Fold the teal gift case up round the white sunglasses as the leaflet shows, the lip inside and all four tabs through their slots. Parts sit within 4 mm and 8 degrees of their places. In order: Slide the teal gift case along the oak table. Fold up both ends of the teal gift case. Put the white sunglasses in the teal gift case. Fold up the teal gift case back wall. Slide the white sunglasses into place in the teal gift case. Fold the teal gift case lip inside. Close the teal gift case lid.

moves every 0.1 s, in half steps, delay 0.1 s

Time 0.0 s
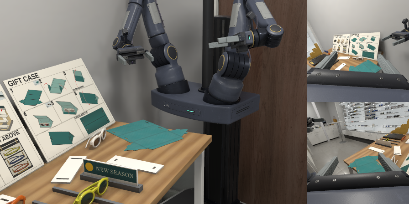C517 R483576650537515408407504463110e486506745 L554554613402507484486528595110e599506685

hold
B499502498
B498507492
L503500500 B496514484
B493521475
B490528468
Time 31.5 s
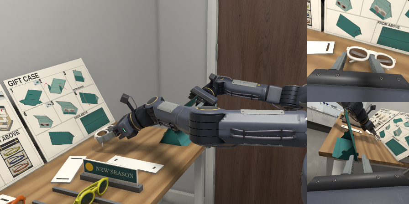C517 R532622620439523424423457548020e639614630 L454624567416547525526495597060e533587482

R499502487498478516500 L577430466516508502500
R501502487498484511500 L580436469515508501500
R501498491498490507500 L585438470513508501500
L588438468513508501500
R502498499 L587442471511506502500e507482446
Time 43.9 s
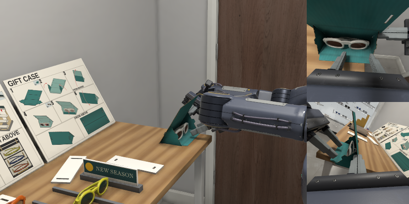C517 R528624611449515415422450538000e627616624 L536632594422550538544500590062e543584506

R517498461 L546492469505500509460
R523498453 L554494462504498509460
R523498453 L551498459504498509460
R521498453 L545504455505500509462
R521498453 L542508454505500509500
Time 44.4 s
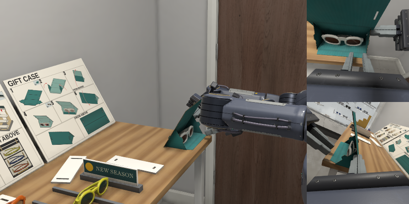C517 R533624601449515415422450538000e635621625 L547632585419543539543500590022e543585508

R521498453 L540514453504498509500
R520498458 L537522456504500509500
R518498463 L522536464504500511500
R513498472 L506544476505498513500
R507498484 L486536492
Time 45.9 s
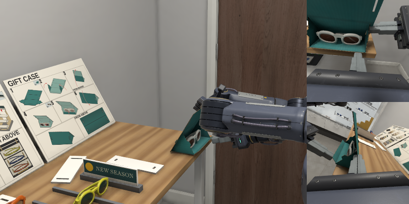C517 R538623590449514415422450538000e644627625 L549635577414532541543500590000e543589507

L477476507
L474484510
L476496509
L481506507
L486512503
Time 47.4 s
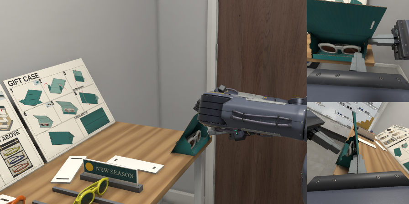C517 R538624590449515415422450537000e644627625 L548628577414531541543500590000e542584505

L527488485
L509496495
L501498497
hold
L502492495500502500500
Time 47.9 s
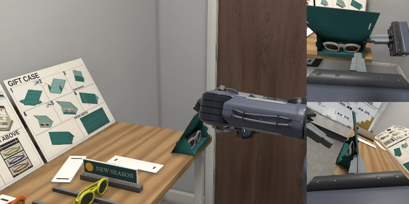C517 R538624590449515415422450537000e644627625 L552626575414531541543500590000e543583507

L509464486497506497500e494468485
L514432475495510491500e492414469
L511414474494512490500e501374457
L507410478493512488500e511364444
L497410486491512487500e507390429
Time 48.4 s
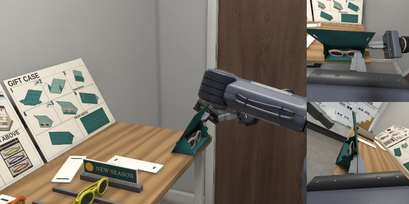C517 R538624590449515415422450537000e644627625 L555611571420538546550501587000e542567502

L485414495491514487500
L464424507492516484500
L450442519492516484500
L434472530491516487500
L429504532491514488500
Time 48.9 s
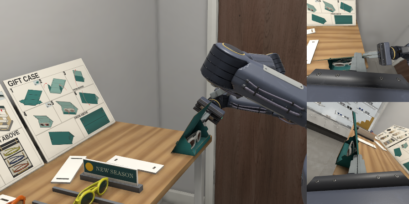C517 R538624590449515415422450537000e644627625 L544592574434554552562501578000e542548478

L447536523497510493500e479540484
L476556509e481546501
L514550492500500500500e489530511
L540534480
L548532475
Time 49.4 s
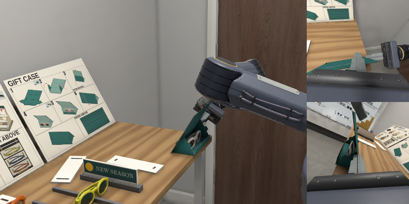C517 R538624590449515415422450537000e644627625 L540602576438557554566500576000e538555477

L541542478
L532552483
L524556489
L512560493
L499562498e490546512
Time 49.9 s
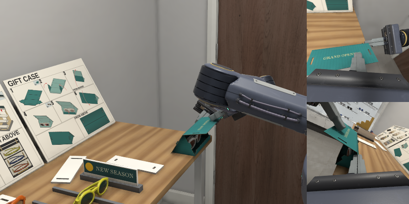C517 R538624590450515415422449537000e644627625 L548615572438557554565500576000e537560482

L486560503e490546508
L478554509e491540504
R501498497 L479536508
L485522506
L489512504
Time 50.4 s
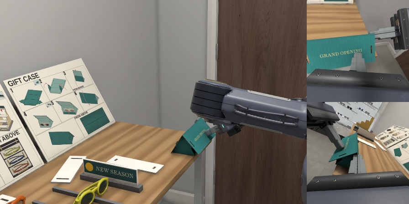C517 R538624590449515415422449537000e644627625 L544629574438557554565500576000e535570484

L491508504
L490508502
L490508502
L490506502
L490506502
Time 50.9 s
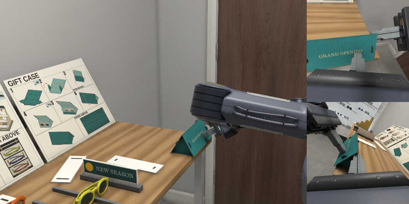C517 R538624590449515415422450538000e644627625 L542631575438557554566500576000e535572484

L492506501
L494506500
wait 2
L519486476499500498540
R504498494500498500510 L538466449499500498540
L540452427500500500540
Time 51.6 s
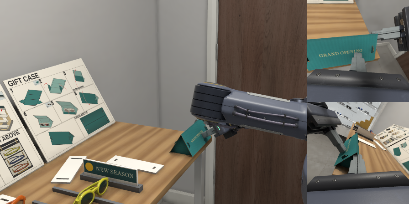C517 R538624590449515415422450538000e644627625 L542630574438557554566500576000e535571483

L528454416500500500540
L512460410500500500540e502464422
L502466409500500500540e506464410
L497472424500500500531e508472415
R503498501 L496480439e512476431
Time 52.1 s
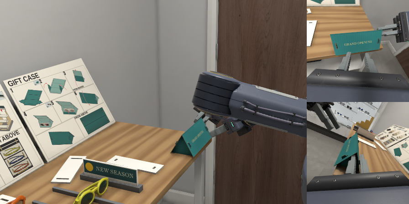C517 R538624590449515415422450538010e644627625 L548619552438557554566500575044e536560465

R512496519 L497488465e509484458
R526490539
R545476549
R556466545
R553466537
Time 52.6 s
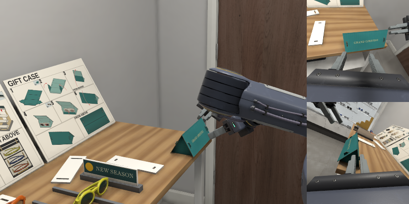C517 R543622597449515415422450538010e648625627 L547617545438557554566500575060e537557456

R541472529
R523484515
hold
hold
hold
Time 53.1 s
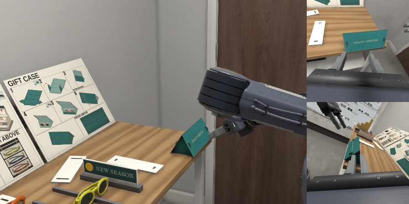C517 R552616603449515415422450538010e655623629 L547617545438557554566500575060e537557456

hold
hold
hold
hold
hold
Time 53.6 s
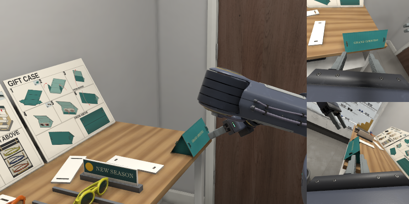C517 R552616603449515415422450538010e655623629 L547617545438557554566500575060e537557456

hold
hold
hold
hold
hold
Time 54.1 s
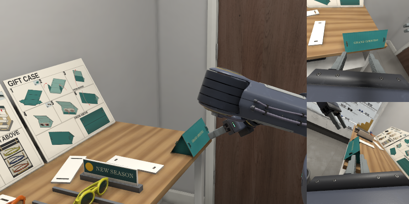C517 R552616603449515415422450538010e655623629 L547617545438557554566500575060e537557456

done
